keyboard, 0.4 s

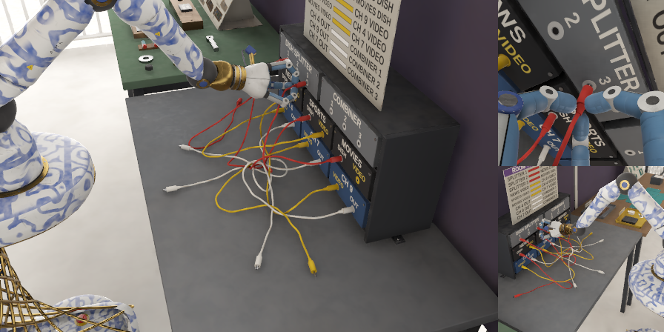R 116 594 1119, 92 28 27, 38 -49 -79, 11, tips 0 -14 132, 11 6 132, -13 7 132. Base. Camera 1628, 0 60 80, 100 1 0

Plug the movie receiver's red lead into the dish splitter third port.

> x6 thumb 0 5 0 index 2 2 0 middle -1 2 0
